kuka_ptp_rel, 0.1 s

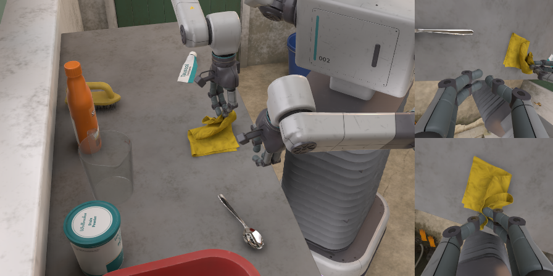R joints -32 130 48 111 -64 76 -22, 484 -202 92, 1 3 -100, -36 -93 -3, 0, tips 0 -5 147, 12 6 147, -12 8 148. L joints 101 14 -76 57 -73 97 -79, 612 -29 126, -24 -35 -91, -52 -74 42, 4, tips 0 11 146, 12 -10 147, -12 -10 146. Torso joints 189. Camera 1333 312 843, -63 -42 -65, -55 83 -1

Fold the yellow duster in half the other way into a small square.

R: PTP_REL {A1 1.43, A2 -1.69, A3 -0.85, A4 1.12, A5 -0.12, A6 0.71, A7 2.54}
L: PTP_REL {A1 -0.01, A2 -0.02, A3 0.00, A4 -0.06, A5 0.00, A6 0.01, A7 -0.04}
